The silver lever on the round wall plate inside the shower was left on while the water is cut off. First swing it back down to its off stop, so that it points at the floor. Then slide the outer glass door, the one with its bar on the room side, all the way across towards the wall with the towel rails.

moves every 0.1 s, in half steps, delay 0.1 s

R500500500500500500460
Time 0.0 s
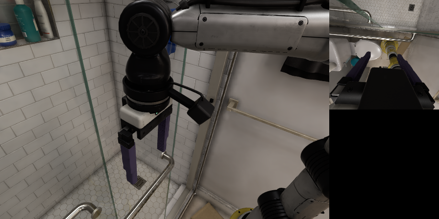C537 R498576298500600500556500583080e570517291

R505502505500500500460
R513504510502500502460
R525508521503498504460
R540514537505498507462
R551520555509498509500
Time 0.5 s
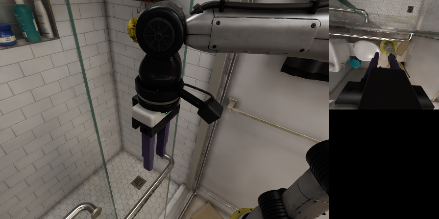C537 R502577302498600502555500584023e574517291

R562524568511496511500
R567526575511496511500
R564526581513498510500
R559526586515498510500
R557528590515496508500
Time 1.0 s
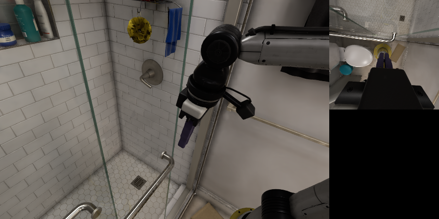C537 R519584322487599511553497585003e592519284

R553528593515498508500
R546526597515498508500
R538526600515498506500
R529528603515500506500
R518528607517502510500
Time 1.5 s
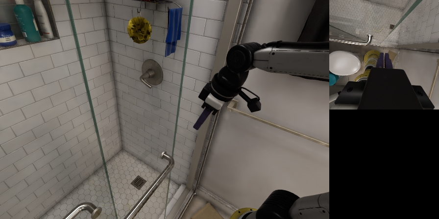C537 R532592348479595523551491585003e589520275

R506526610517502512500
R494524608517502512500
R484524609516502514500
R474522608516502516500
R466522607514502518500
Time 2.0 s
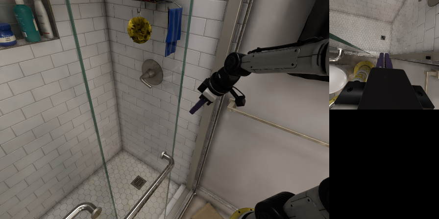C537 R531599378468587536554486583003e577519289

R458522606512502520500
R455522603512502520500
R451520601513502522500
R449520600511502522500
R447518600511500522500
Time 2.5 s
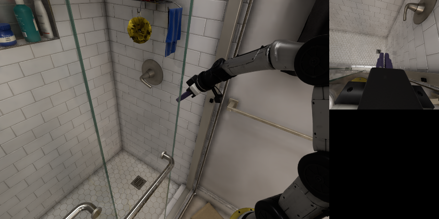C537 R520605406453575546558487580003e570524313

R445518598511498524500
R443518598509498523500
R443516598509498523500
R443516596509498523500
R441516595509498523500
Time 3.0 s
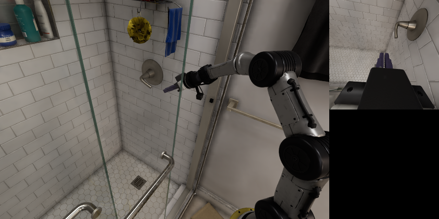C537 R506610433439560551559492580003e563538336

R441516595509496523500
R442516593509496525500
R447514584507496523500
R455512571508496519500
R465508554506496515500
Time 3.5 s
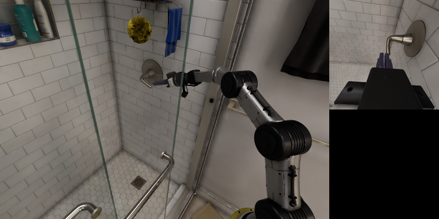C537 R492614458427543552557499582003e557559358

R475506535503498510500
R486502516
R493500505502500502500
hold
hold
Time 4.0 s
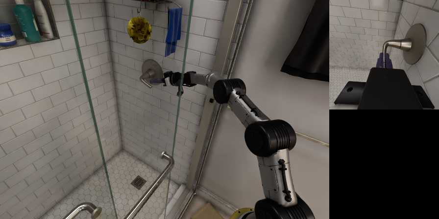C537 R488615464423538552556500583003e555569365

R498500500
R496506503
R493514507
R489528511
R484540514
R478550517
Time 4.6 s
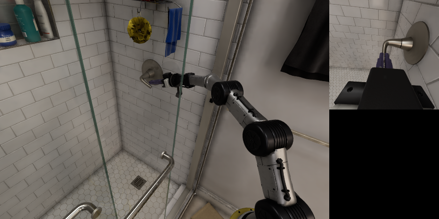C537 R486619466423537552556500583003e554573366

R473554521
R467554522
R462546525
R465532522
R474520517
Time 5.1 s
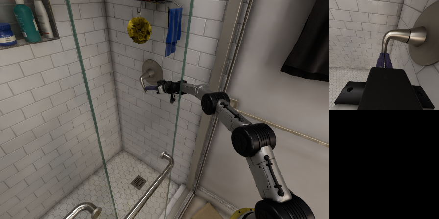C537 R478632471423537552556500583002e549588372

R482512512
R487508508
R491506505
R492504503
R491504505
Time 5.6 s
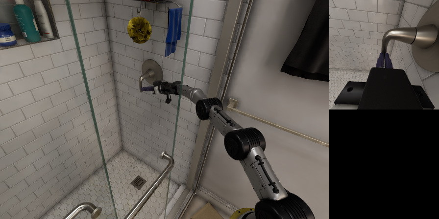C537 R474634474423537552556500583003e546594375

R491504505
hold
hold
R501502496498500500500
R512500487496500499500
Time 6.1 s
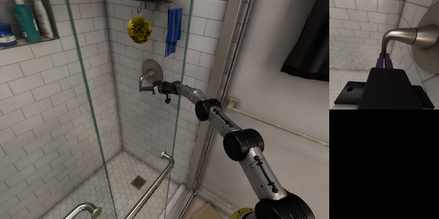C537 R474634475423537552556500583003e546595375

R532496472494504497500e516436482
R550490454488506496500
R560490437482508498500
R564490424478512495539
R564490413474514495500
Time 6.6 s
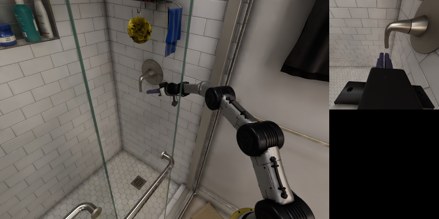C537 R485633463427544552561508579003e551578369

R564490409472516494500
R564490407473518492500
R562488407473518492500
R561490405472518494500
R561490405472520494500
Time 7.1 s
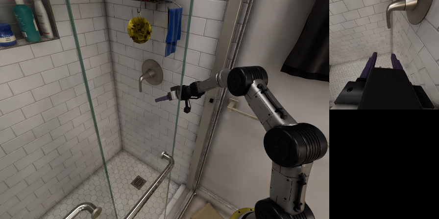C537 R502629438438560550573522564042e558553350

R559488405473522492500
R557488404473522492500
R555488402475522493500
R557488402475522493500
R555486402475522493500
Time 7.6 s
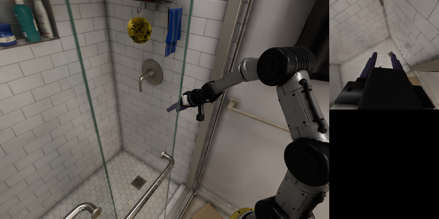C537 R518626411452575545586530541042e564534331

R553486400475524493500
R549486399475524493500
R547486399475524493500
R544484397477526493500
R538484394477526493500
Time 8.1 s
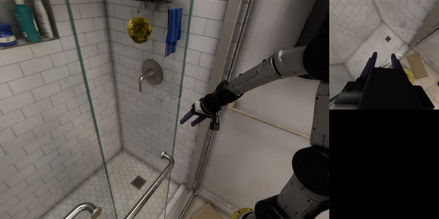C537 R532622383466587536594531513042e570521310

R528482393476526495500
R518482391476528497500
R499482395478530497500
R481480397480530499500
R460482402481530504500
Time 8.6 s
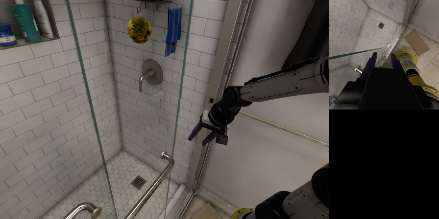C537 R536617353477594525594528482042e579517287

R441484410481530506500
R432488419483528506500
R427494428487526506500
R429504438489522507500
R434512449491516507500
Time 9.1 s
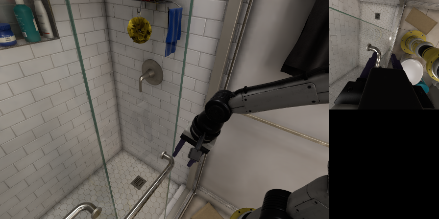C537 R519614331479596518585527455042e586517284

R445522461493512505500
R453530470496508503500
R463536477496504501500
R472538484498502502500
R479532489
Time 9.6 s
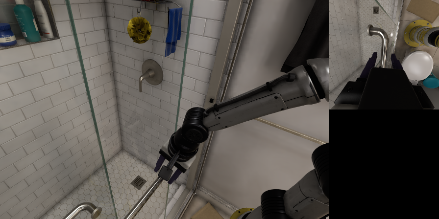C537 R506622322478596516580527446042e575517291

R487524494
R492512499
R498504500
hold
R500500500500500500460
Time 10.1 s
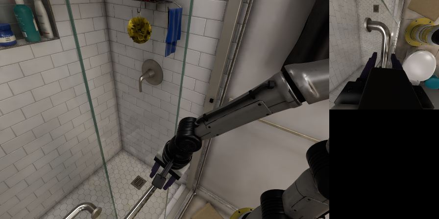C537 R504627321477596516580528446042e569518293

R500500500500500500460
R500500500500500500461
hold
hold
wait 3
R505500507
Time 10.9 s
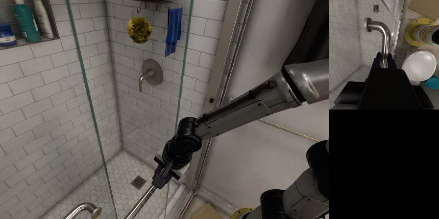C537 R504627321477596516580528446019e569518293

R510500515
R522500531
R531500544
R542500562
R551500573
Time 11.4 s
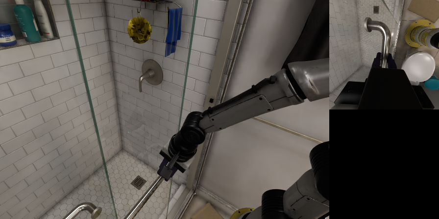C537 R508627327477596515580528446019e571518293

R559500586
R563500593
R566500595
R565500593
R565500593
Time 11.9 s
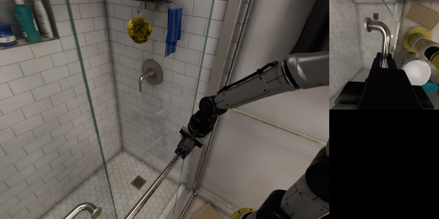C537 R524627350476596514580528446019e572518297

R565500593
R565500593
R565500593
R565500591
R563500589
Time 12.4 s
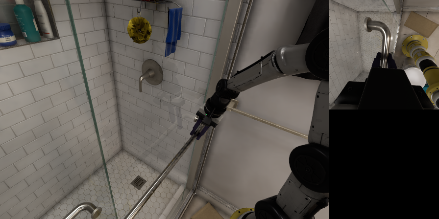C537 R540627374476596514580528446019e570520310

R557500578
R548500565
R536500547
R526500534
R518500520
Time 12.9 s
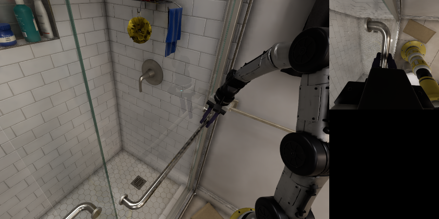C537 R551627392476596515580528446019e573523323

R513500512
R511500509
R511500509
R511500509
R511500509
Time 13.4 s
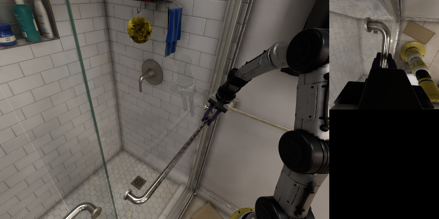C537 R553627394476596515580528446019e573524326

hold
hold
R500500500500500500500
hold
hold
hold
R500500500500500500523
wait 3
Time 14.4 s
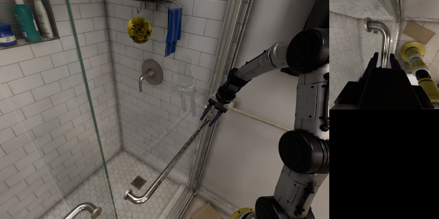C537 R553627394476596515580528446041e573524326

R502496500
R508486503
R512472502502502498500
R513454490
R513440475500500498500
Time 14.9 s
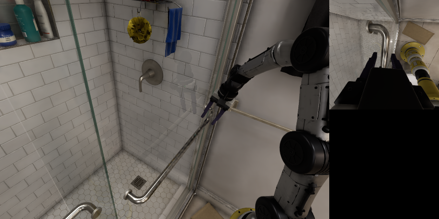C537 R555622394477596516579528446042e574524324

R515434464498500498500
R518438456497500496538
R516446452495500493500
R514460453495500493500
R511474465495500495500
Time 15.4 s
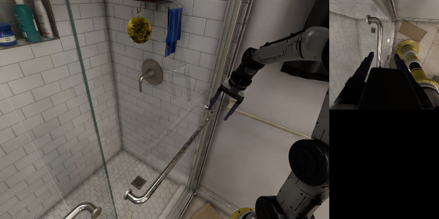C537 R559606383481597514580524445069e576519308

R507486479
R503494492498500498500
hold
hold
hold
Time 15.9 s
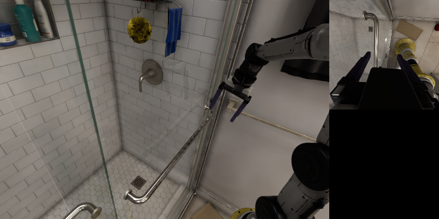C537 R561603379483598512581521445080e576518303

hold
hold
hold
hold
hold
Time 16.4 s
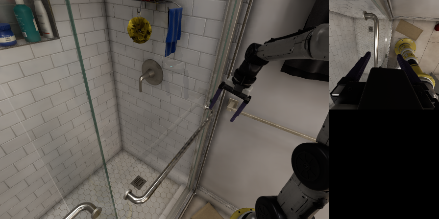C537 R561603379483598512581521445080e576518303

hold
hold
hold
hold
hold
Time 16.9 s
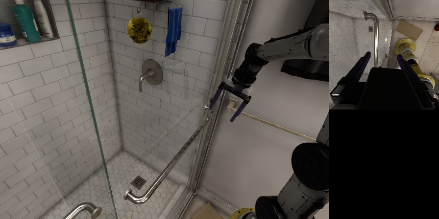C537 R561603379483598512581521445080e576518303

done
